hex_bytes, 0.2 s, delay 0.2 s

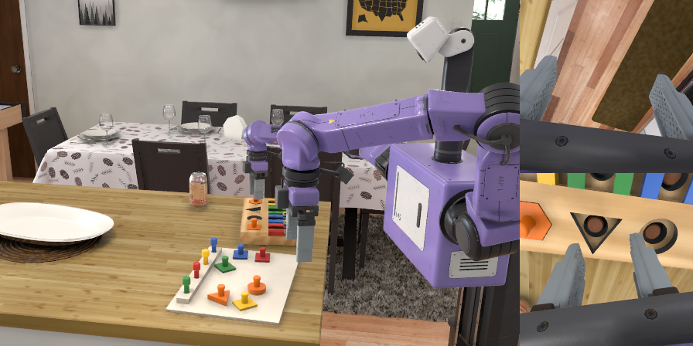R -1 647 1889, -1 100 0, 30 1 -95, 46. L 82 453 1030, 0 100 0, 13 0 -99, 94. Base. Camera 757, 1 29 96, 100 -2 0

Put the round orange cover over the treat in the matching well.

746A598027FD8147D381F800800800800800800000800800800
